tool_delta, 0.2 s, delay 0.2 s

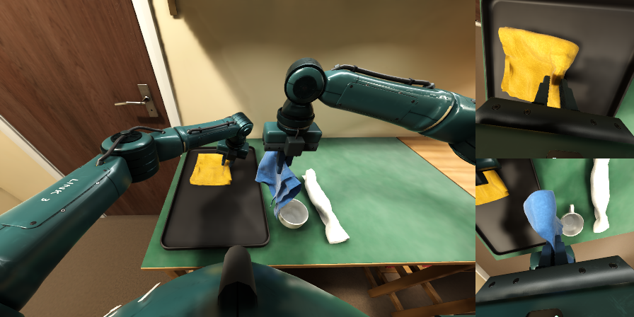R 113 296 293, 0 100 -1, 100 0 0, 4. L -43 459 484, -25 95 18, 97 26 -2, 20. Base. Head 0 42. Camera 1309, 0 67 74, 100 0 0

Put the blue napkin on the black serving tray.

R500500500500500500496 L500489464487499498500 B500500500 E501500
